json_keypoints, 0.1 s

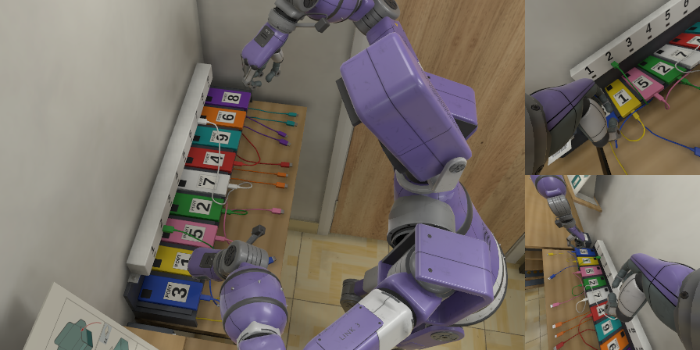R 398 -225 1264, -1 0 -100, 70 71 -1, 4, tips 18 33 107, 18 61 108, 6 44 74, -10 40 66. L 453 130 997, -5 -12 -99, -99 14 3, 5, tips 18 -33 106, 18 -62 107, 6 -43 74, -10 -40 66. Base. Camera 256 595 2078, 10 -57 -82, -98 -17 0
{"right": {"points": [398.9, -224.3, 1383.8, 389.7, -233.3, 1263.9, 406.8, -215.9, 1263.7], "thumb": [17.5, 33.1, 106.7], "index": [18.1, 61.3, 107.8], "middle": [6.5, 43.7, 74.5], "ring": [-10.1, 40.0, 66.1]}, "left": {"points": [458.4, 144.0, 1115.6, 440.6, 131.9, 996.9, 465.1, 128.3, 996.1], "thumb": [17.8, -32.9, 106.5], "index": [17.9, -61.8, 107.5], "middle": [6.1, -43.4, 74.1], "ring": [-10.0, -40.2, 65.7]}, "base": [0.0, 0.0, 0.000]}

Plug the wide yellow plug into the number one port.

{"right": {"points": [399.2, -224.0, 1383.4, 390.0, -233.1, 1263.5, 407.0, -215.8, 1263.4], "thumb": [17.5, 32.9, 106.7], "index": [18.3, 61.5, 107.5], "middle": [6.4, 43.0, 74.0], "ring": [-10.1, 40.0, 66.2]}, "left": {"points": [446.8, 156.8, 1106.6, 424.6, 151.1, 988.1, 446.4, 139.9, 987.2], "thumb": [17.8, -32.3, 106.4], "index": [17.9, -61.3, 107.3], "middle": [5.8, -43.6, 74.4], "ring": [-9.6, -40.9, 65.2]}, "base": [0.1, 0.0, 0.000]}
